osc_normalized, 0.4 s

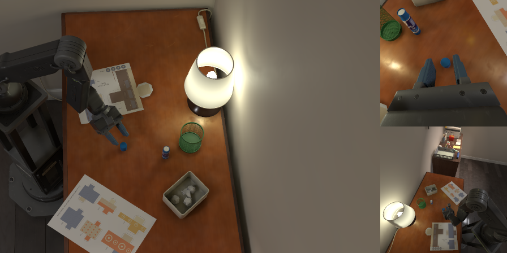R 348 158 816, 80 -7 -60, -9 -100 -1, 38. Camera 848 -319 2462, -19 37 -91, 78 62 9

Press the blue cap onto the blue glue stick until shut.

[0.003, -0.002, -0.015, 0.000, 0.000, 0.000, 0.20]
